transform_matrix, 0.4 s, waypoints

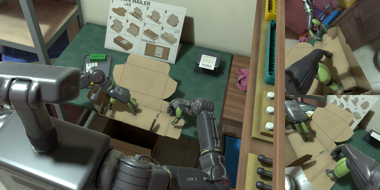R 523 -220 874, -18 30 -94, 88 48 -1, 50, tips 15 14 125, 23 79 125, 6 79 125, -10 40 66, -21 39 60. L 496 13 850, 2 -2 -100, -15 99 -3, 96, tips 15 12 122, 24 -106 124, 6 -108 125, -10 -40 66, -21 -39 60. Base. Camera -257 -344 1889, 63 22 -75, 35 -94 2
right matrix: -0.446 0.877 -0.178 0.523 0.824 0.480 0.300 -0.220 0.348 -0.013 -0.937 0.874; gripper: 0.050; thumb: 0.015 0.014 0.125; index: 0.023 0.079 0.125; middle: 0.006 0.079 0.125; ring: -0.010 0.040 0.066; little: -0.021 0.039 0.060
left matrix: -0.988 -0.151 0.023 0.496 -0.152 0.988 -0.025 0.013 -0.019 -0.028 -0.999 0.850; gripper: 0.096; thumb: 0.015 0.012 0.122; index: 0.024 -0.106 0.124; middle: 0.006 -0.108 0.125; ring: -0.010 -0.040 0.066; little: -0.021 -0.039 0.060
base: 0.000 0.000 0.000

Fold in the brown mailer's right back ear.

right matrix: -0.359 0.928 -0.103 0.567 0.902 0.373 0.216 -0.232 0.239 -0.015 -0.971 0.863; index: 0.023 0.079 0.126; middle: 0.006 0.080 0.126; ring: -0.010 0.040 0.065; little: -0.021 0.039 0.059
left matrix: -0.988 -0.154 -0.001 0.493 -0.154 0.988 0.010 0.017 -0.001 0.010 -1.000 0.830; gripper: 0.089; thumb: 0.015 0.008 0.123; middle: 0.006 -0.099 0.128
